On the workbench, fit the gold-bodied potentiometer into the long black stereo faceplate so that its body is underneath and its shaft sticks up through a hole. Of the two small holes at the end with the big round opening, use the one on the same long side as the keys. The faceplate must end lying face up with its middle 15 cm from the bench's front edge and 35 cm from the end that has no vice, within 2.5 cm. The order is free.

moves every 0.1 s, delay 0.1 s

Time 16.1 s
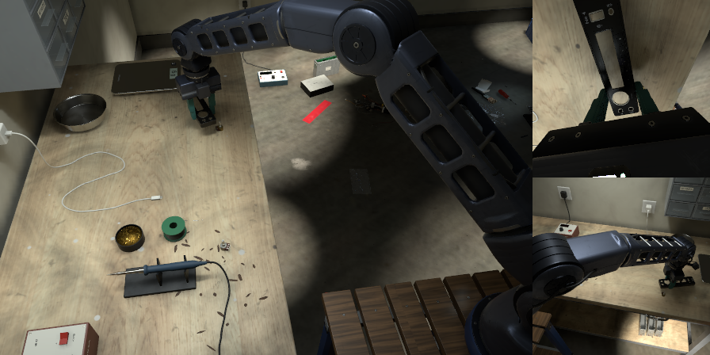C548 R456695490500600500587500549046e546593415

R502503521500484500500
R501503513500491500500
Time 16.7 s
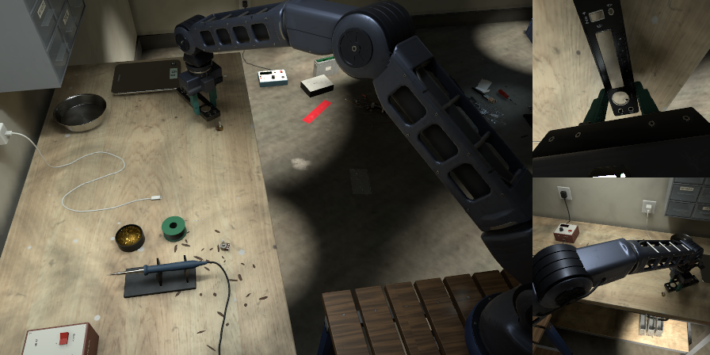C548 R456695496500600500579500561046e547597419

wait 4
R505500493
R510501488
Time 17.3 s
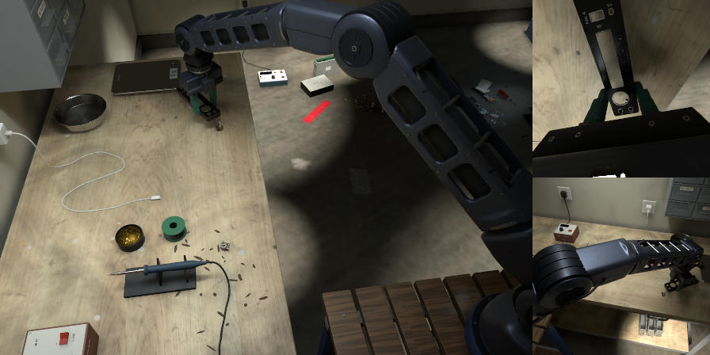C548 R456696496500600500579500561046e547596419

R512504486
R509509489
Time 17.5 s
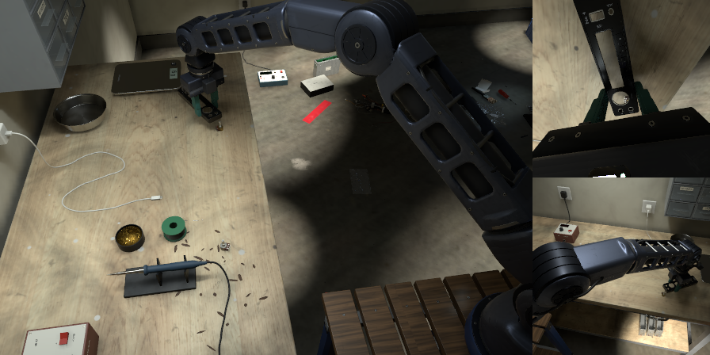C548 R458696493500600500579500561046e548593417

R505513493
R502514497
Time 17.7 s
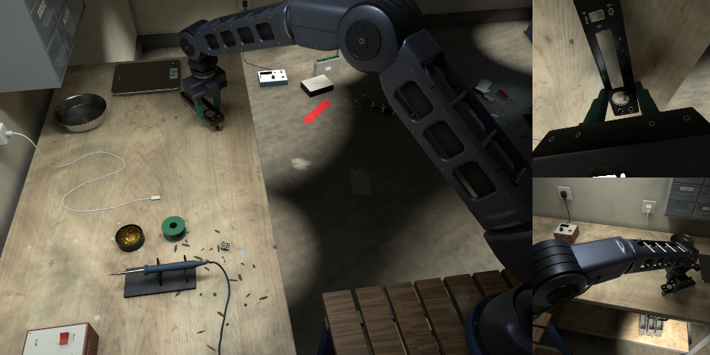C548 R460698492500600500579500561046e549592417

R501514499500499500500
R501512500
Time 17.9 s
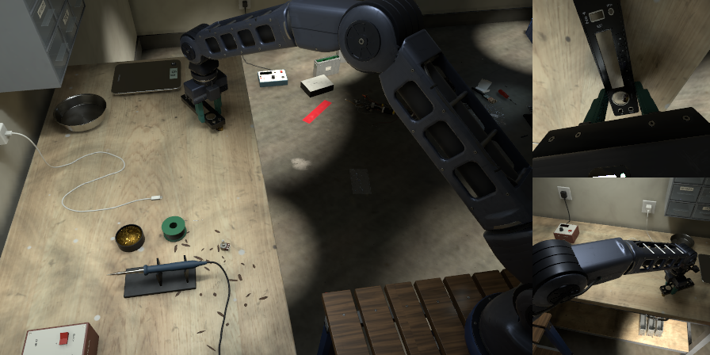C548 R460700491500600500579500561046e548593417

R500510500
R500508500
